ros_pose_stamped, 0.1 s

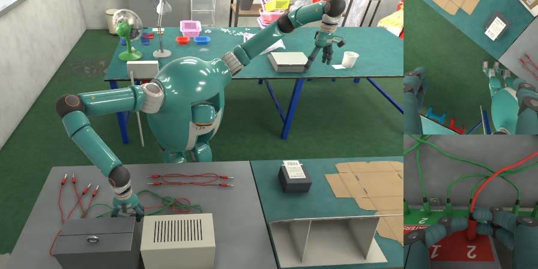R 319 -517 97, 8 -4 -100, 49 87 1, 5, tips 0 -11 128, 12 10 130, -12 12 131. L 395 384 522, 0 0 -100, 0 -100 0, 126, tips 0 75 145, 12 -74 147, -12 -74 147. Base. Camera 948 -673 1052, -59 47 -65, 61 79 2
right_pose: {position: {x: 0.3186, y: -0.5172, z: 0.0973}, orientation: {x: 0.251, y: 0.967, z: -0.007, w: 0.043}}
right_gripper: {position: 0.0053}
right_thumb: {thumb_x: 0.0000, thumb_y: -0.0112, thumb_z: 0.1282}
right_index: {index_x: 0.0115, index_y: 0.0100, index_z: 0.1297}
right_middle: {middle_x: -0.0115, middle_y: 0.0124, middle_z: 0.1308}
left_pose: {position: {x: 0.3952, y: 0.3841, z: 0.5220}, orientation: {x: 1.000, y: 0.000, z: 0.002, w: 0.001}}
left_gripper: {position: 0.1261}
left_thumb: {thumb_x: 0.0000, thumb_y: 0.0751, thumb_z: 0.1454}
left_index: {index_x: 0.0115, index_y: -0.0741, index_z: 0.1465}
left_middle: {middle_x: -0.0115, middle_y: -0.0741, middle_z: 0.1465}
base: {forward: 0.0000, left: 0.0000, turn_left: 0.000}

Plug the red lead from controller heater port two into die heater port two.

right_pose: {position: {x: 0.3328, y: -0.5268, z: 0.0978}, orientation: {x: 0.252, y: 0.967, z: -0.007, w: 0.046}}
right_gripper: {position: 0.0000}
right_thumb: {thumb_x: 0.0000, thumb_y: 0.0112, thumb_z: 0.1104}
right_index: {index_x: 0.0115, index_y: -0.0093, index_z: 0.1170}
right_middle: {middle_x: -0.0115, middle_y: -0.0107, middle_z: 0.1164}
left_pose: {position: {x: 0.3975, y: 0.3824, z: 0.5217}, orientation: {x: 1.000, y: 0.000, z: 0.001, w: 0.000}}
